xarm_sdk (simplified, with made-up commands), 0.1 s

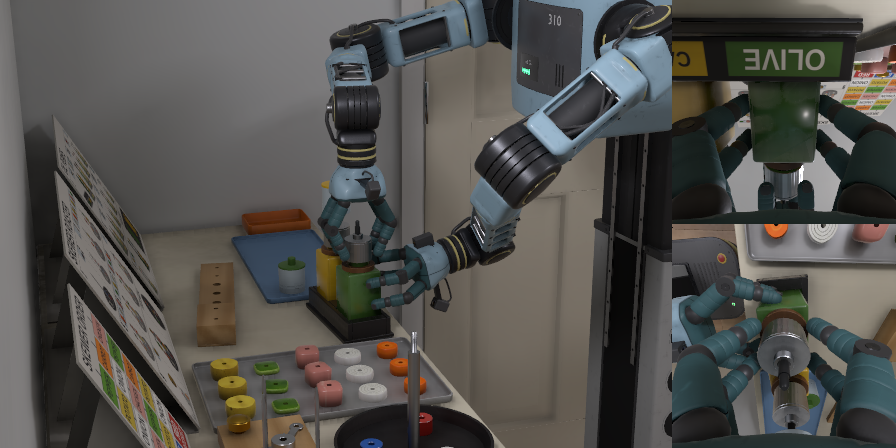R 457 22 963, 0 0 -100, 100 -6 0, 38, tips 19 -27 131, 19 27 132, -19 27 131, -19 -27 132. L 440 22 894, 97 1 -22, -1 100 0, 49, tips 19 33 130, 19 -33 131, -19 -32 131, -19 33 131. Base. Camera 1055 1568 1521, -33 -90 -30, -94 35 -2
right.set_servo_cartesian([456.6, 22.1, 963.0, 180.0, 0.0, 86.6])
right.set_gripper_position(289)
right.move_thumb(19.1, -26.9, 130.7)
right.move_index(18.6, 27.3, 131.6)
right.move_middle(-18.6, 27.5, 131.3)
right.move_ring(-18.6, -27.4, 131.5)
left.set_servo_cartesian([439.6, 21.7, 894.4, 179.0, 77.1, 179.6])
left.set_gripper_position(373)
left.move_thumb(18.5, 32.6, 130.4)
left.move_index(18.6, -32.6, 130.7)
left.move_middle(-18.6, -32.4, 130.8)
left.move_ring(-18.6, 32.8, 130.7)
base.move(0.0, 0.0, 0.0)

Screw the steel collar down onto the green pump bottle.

right.set_servo_cartesian([456.4, 22.9, 962.4, 180.0, -0.1, 124.6])
right.set_gripper_position(293)
right.move_thumb(19.1, -27.0, 130.8)
right.move_index(18.6, 27.2, 131.6)
right.move_middle(-18.6, 27.4, 131.4)
right.move_ring(-18.6, -27.3, 131.6)
left.set_servo_cartesian([439.4, 21.7, 894.2, 179.2, 77.1, 179.8])
left.set_gripper_position(259)
left.move_thumb(18.7, 4.6, 122.4)
left.move_index(17.6, 11.4, 110.7)
left.move_middle(-19.6, 12.5, 110.7)
left.move_ring(-19.6, -11.3, 110.7)
